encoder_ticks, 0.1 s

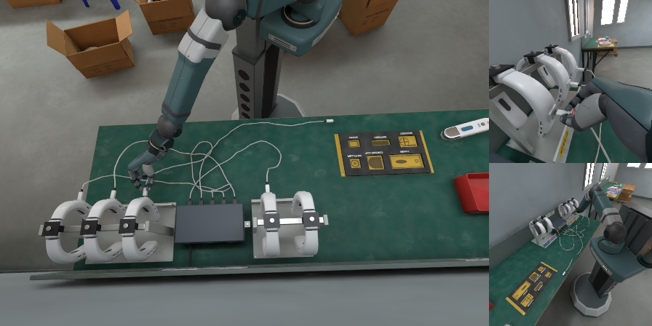R joints 101 65 72 -14 61, -48 -775 180, 43 -59 -69, -82 -57 -2, 0, tips 16 37 124, 16 59 125, 7 45 63. Torso joints 716. Base. Camera 361 -732 989, -21 25 -94, 82 57 -3
3193,2793,2870,1894,2742,0,16,37,124,16,59,125,7,45,63,716,0,0,2048

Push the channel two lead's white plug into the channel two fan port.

3191,2797,2864,1896,2743,0,19,57,116,20,38,116,7,45,63,716,0,0,2048
